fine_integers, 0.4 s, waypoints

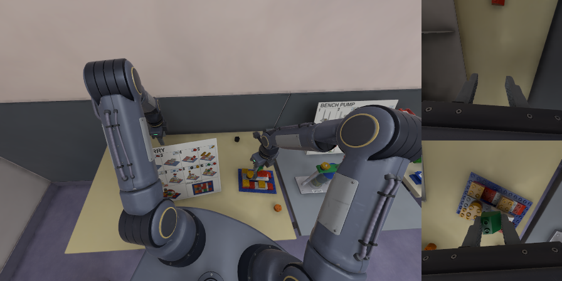R 456 -64 135, 1 0 -100, 74 -67 0, 31. L 426 440 155, 0 0 -100, 91 41 0, 46. Base. Camera 42 27 827, 55 21 -81, 35 -94 0
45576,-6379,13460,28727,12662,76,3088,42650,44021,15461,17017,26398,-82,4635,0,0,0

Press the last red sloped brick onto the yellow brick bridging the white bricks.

41768,-10624,12740,30852,5765,77,2134,39019,52326,9832,17007,26400,-9,4635,-14,-11,1
